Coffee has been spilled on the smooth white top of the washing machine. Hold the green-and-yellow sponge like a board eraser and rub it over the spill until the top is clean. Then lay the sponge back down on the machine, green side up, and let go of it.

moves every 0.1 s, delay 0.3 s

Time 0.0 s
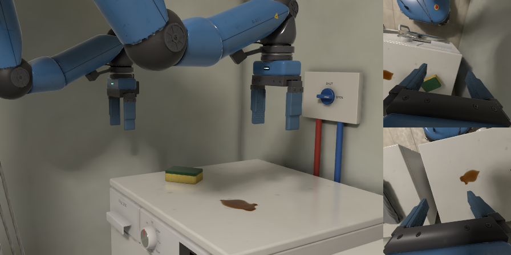C508 R541531473500600500449500586094e483490420 L451542545500600500449500586094e399507488

hold
L504501501501503499500
L511504503501507498500
L518506504502511496500
L523508505502514494500
L525509505502516494500
L526509506502517494500
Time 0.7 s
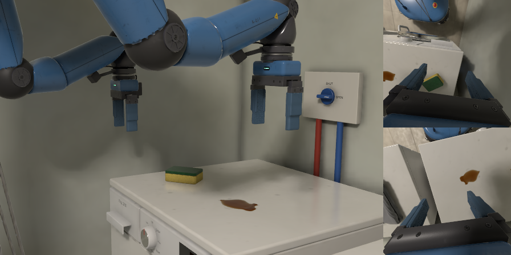C508 R540531473500600500449500586094e483490420 L455544546503600502458500591094e401507488

L526509506502517493500
L526509505502517493500
L526510505501516493500
L527511505500516493500
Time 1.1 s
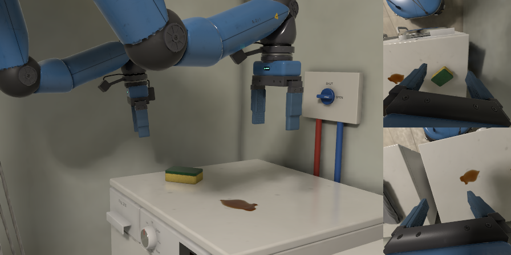C508 R541531473500600500449500586094e483490420 L468549548515599502486500599094e404506491

L526513505500517493500
L526514505500517493500
L527518504499516493500
L527521504498516493500
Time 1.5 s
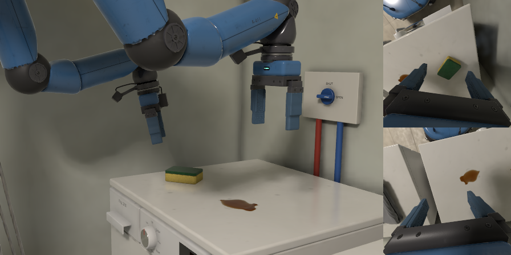C508 R541531473500600500449500586094e483490420 L480555551524597497512500599094e409504495

L523522504499514494500
L518521503499510496500
L511515501499506497500
L504505501
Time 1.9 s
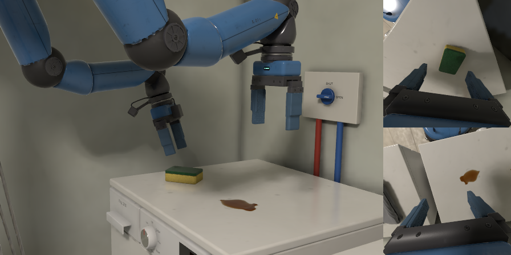C508 R541531473500600500449500586094e483490420 L490563552531594489532500595094e416500502

hold
L499499500501500500500
hold
L500500500500500500486
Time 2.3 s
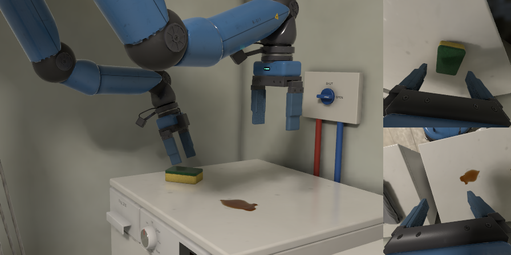C508 R541531473500600500449500586094e483490420 L493567553533593486538500593094e418498505

L500507500
L500518500
L499524500
L499524500
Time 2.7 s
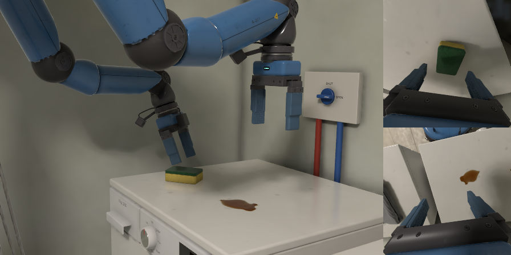C508 R541531473500600500449500586094e483490420 L493568553533594487538500593094e418498505

L499517500
hold
hold
L500500499500500500475
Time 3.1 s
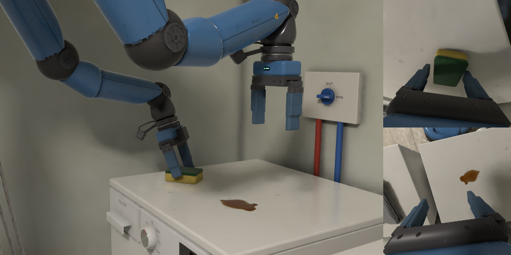C508 R541531473500600500449500586094e483490420 L493578553533594487538500593080e420497507

hold
hold
hold
hold
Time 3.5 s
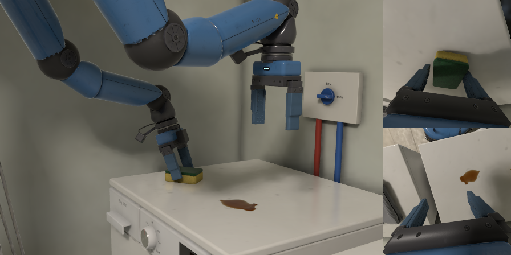C508 R541531473500600500449500586094e483490420 L493578553533593487538500593073e420497507

L499500500
hold
hold
L501498499
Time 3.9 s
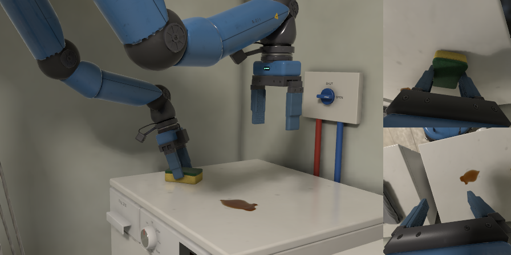C508 R541531473500600500449500586094e483490420 L493578553533593487538500593056e420497507

L505490495500499500500
L511481490500498500500
L520479481500497500500
L528483472500495500500
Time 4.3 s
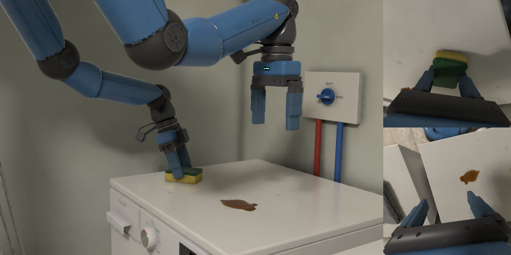C508 R541531473500600500449500586094e483490420 L494576552533593487537500593056e420497506

L533491467500494500500
L536497465500494500500
L536499465500494500500
L535500465500494500500
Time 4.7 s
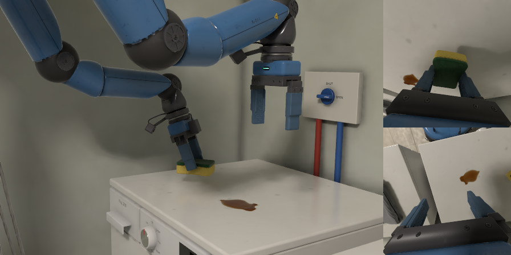C508 R540531473500600500449500586094e483490420 L505569541534594489530500595056e422498501

L534504467500494500500
L532508469500494500500
L525512476500496499500
L516513484500498499500
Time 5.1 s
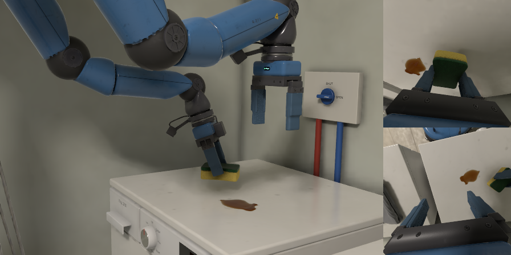C508 R541531473500600500449500586094e483490420 L521570525534594493521500598056e431495496

L507508493
L501502498
R499499500
hold
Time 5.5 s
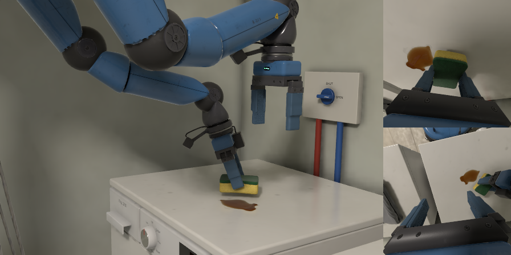C508 R541531473500600500449500586094e483490420 L529575517535594494517500599056e439491495

hold
hold
L501508495
L501515489
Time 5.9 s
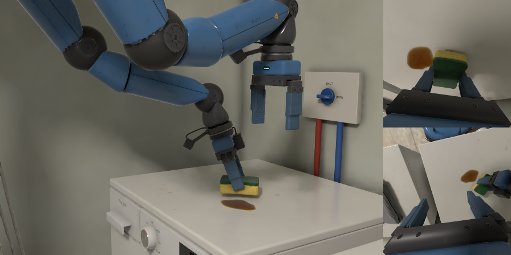C508 R540531473500600500449500586094e483490420 L529575517535594494517500599056e439491495

L501511484
L501503482
L501502478
L501502474
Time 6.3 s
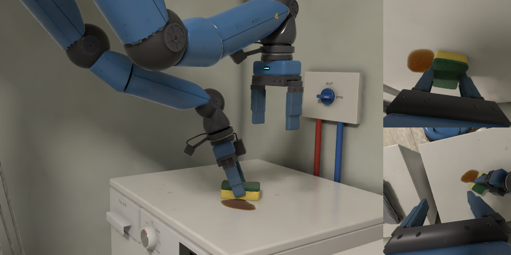C508 R540531473500600500449500586094e483490420 L530579513535593495517499599056e440490493

L500502470
L497502467
L492502464
L488502463
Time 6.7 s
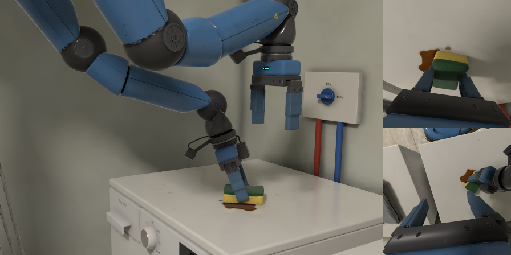C508 R540531473500600500449500586094e483490420 L530579501535593495517499599056e438492488

L485502470
L484502482
L485502498
L488502513499500501500
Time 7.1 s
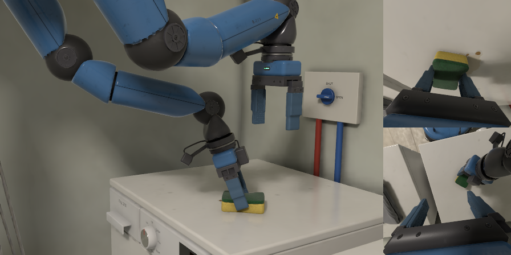C508 R541531473500600500449500586094e483490420 L526579489535593495517499599056e431498482

L493503527
L498502538
L504501541
L509502539
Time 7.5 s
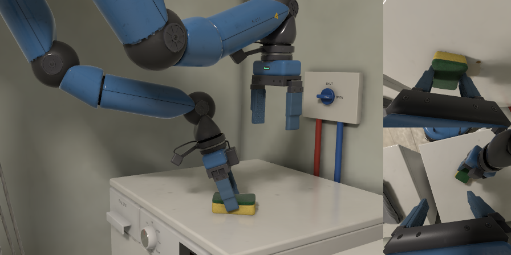C508 R540531473500600500449500586094e483490420 L522579493535593494517500599056e427500483

L513502531
L514501519
L513501502
L510501487
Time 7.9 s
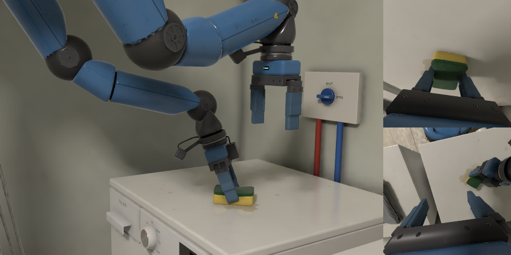C508 R540531473500600500449500586094e483490420 L526579509535593493517500599056e434495490

L505501473
L500502463
L493502459
L488501460
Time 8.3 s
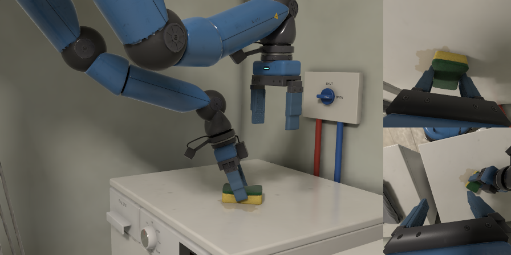C508 R540531473500600500449500586094e483490420 L530579504535594494517500599056e439492489

L485502470
L484502482
L485502498
L488502513
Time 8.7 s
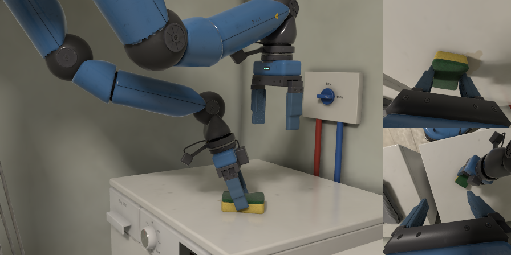C508 R541531473500600500449500586094e483490420 L526579489535594495517499599056e431498482

L493502527
L498502537
L504502541
L509502540
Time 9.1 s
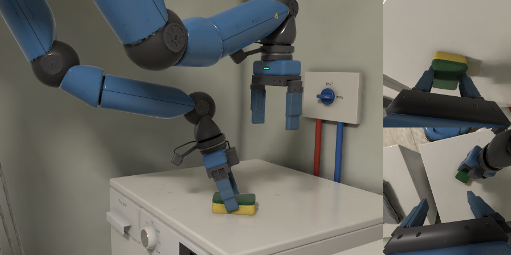C508 R540531473500600500449500586094e483490420 L522579493535593494517500599056e427500483

L513501531
L513501520
L508501510
hold
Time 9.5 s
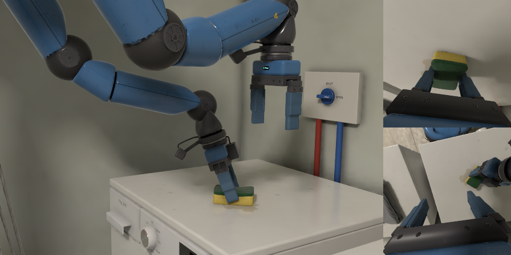C508 R540531473500600500449500586094e483490420 L526579509535593493517500599056e434495490

hold
L500501501
L499500502
L496491507
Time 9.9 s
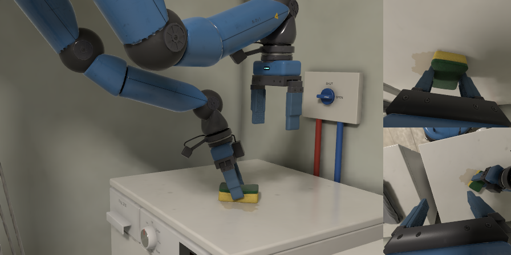C508 R540531473500600500449500586094e483490420 L528579511535594494517500599056e438492492

L490482513500501500500
L482480521500503500500
L474484529500505500500
L469490535500506500500
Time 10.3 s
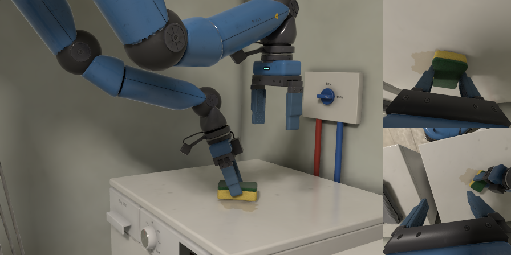C508 R541531473500600500449500586094e483490420 L525574515535594493518500598056e434495492

L468497538500506500500
L468500539500506500500
L468501538500505500500
L469502537500505500500
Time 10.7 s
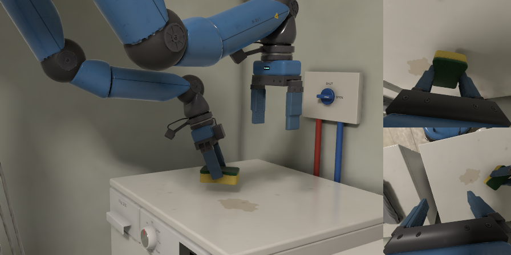C508 R540531473500600500449500586094e483490420 L513570529534593491526500597056e425498496

L471505534500505501500
L476509528500504501500
L482513521501503500500
L487515515501502500500
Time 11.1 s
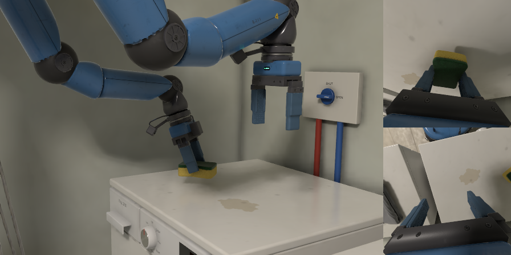C508 R541531473500600500449500586094e483490420 L500572545533594488534501594056e420498502

L491514510500502500500
L496508505
hold
hold
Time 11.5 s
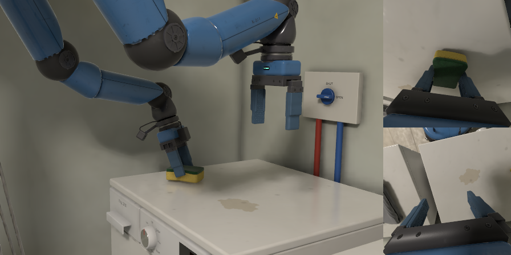C508 R540531473500600500449500586094e483490420 L493578552533593486538500593056e420497507

L500500500501500500526
hold
hold
hold
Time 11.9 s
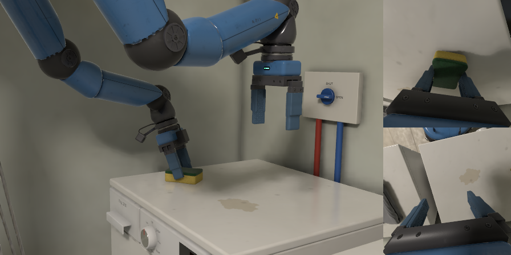C508 R541531473500600500449500586094e483490420 L493578553533593487538500593056e420497507

hold
hold
L499498499500500500511
L499490499
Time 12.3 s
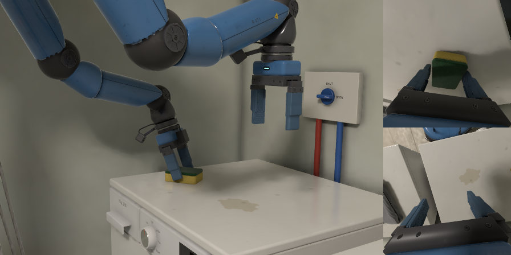C508 R541531473500600500449500586094e483490420 L493578553533594487538500593082e420497507

L499481500
L498471498
L495465495
L491463492
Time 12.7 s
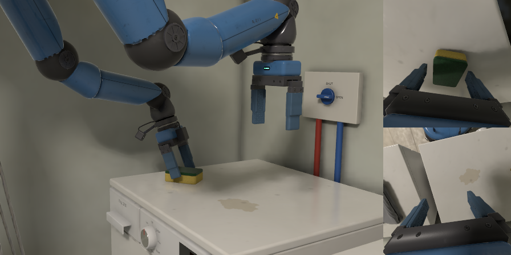C508 R541531473500600500449500586094e483490420 L493574553533594487538499593093e419498506

L488466491
L489473492
L492481494
L496491497
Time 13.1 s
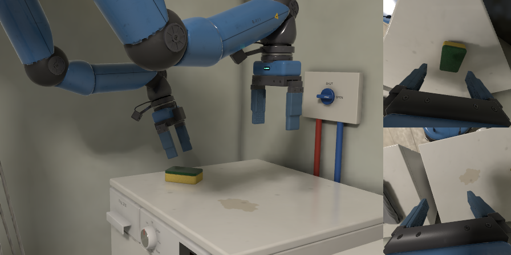C508 R541531473500600500449500586094e483490420 L489558550533594487538499593093e413501501

hold
L500500500
hold
hold
